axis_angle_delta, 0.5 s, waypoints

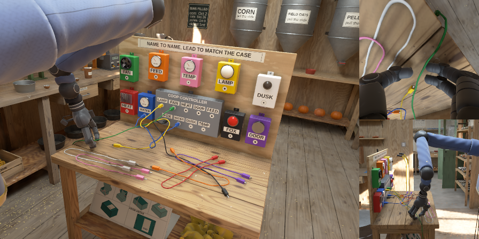R 617 127 15, 24 -20 -95, 65 76 1, 25, tips 0 -25 159, 15 23 160, -15 23 160. Base. Camera -6 -683 542, 80 48 -37, 54 -84 8

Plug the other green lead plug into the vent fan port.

position: -0.4 0.8 0.1; rotation: 0.23 0.17 -0.96 4.1; gripper: 2.0; thumb: 0.0 0.3 -0.1; index: 0.0 -0.2 -0.1; middle: 0.0 -0.2 -0.1
base: 0.0 0.0 0.0
